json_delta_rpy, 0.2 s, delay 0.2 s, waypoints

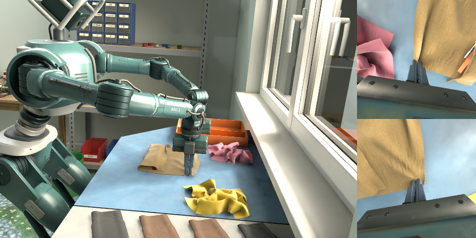R 522 -153 755, 1 1 -100, 100 -4 1, 2. L 536 51 755, 1 0 -100, -100 2 -1, 2. Base. Camera 541 -1229 1242, -6 96 -28, 100 7 6

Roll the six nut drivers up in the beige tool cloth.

{"right": {"position": {"x": -2.7, "y": 0.0, "z": 8.5}, "rotation": {"roll": 0.0, "pitch": -0.1, "yaw": 0.0}, "grip": 0.01}, "left": {"position": {"x": -2.4, "y": 0.2, "z": 9.2}, "rotation": {"roll": -0.1, "pitch": 0.2, "yaw": 0.1}, "grip": 0.01}, "base": {"forward": 0.7, "left": -0.2, "turn_left": 0.0}}
